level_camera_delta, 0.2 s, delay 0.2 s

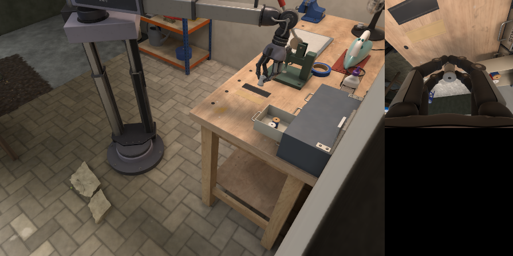R 296 651 937, -23 96 -16, 57 0 -82, 0, tips 18 -8 146, 18 5 146, -18 16 147, -18 -13 147. Camera 820, -2 71 70, 100 3 0

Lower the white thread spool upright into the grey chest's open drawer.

R493495403496484505500t500502499i500496498m500494498r500506498
